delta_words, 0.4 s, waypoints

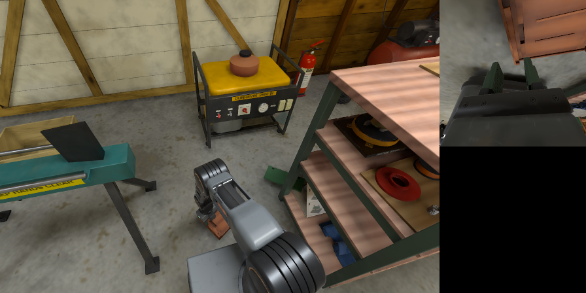R -58 1041 424, 9 99 -9, 71 0 70, 40. Base. Head -16 48. Camera 1186, 0 74 67, 100 0 0

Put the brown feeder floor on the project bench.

R left 1 down 74 away 2 B500500500
